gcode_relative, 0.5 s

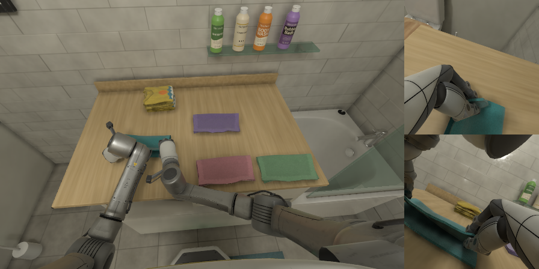R 608 136 889, 57 22 -79, 81 1 59, 0, tips 17 42 135, 26 57 136, 7 57 136, -11 54 132. L 631 332 899, 74 -5 -67, 35 -82 45, 0, tips 17 -41 135, 26 -56 136, 7 -55 136, -11 -54 132. Base. Head -5 52. Camera 130 -5 1594, 61 -5 -79, -8 -100 0

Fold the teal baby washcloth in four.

T1 G91 G1 X1.0 Y0.3 Z4.2 A0.0 B0.0 C0.0 S9.3
T1 M100 (thumb) -1.3 -7.6 0.6
T1 M100 (index) -1.1 5.9 -1.3
T1 M100 (middle) -1.0 5.3 0.0
T1 M100 (ring) 0.0 5.9 -0.1
T2 G91 G1 X1.6 Y2.6 Z3.3 A0.9 B0.0 C-0.8 S7.2
T2 M100 (thumb) -0.5 6.5 0.0
T2 M100 (index) -1.1 -5.8 -1.0
T2 M100 (middle) 0.1 -7.4 -0.4
T2 M100 (ring) 0.0 -4.4 -0.1
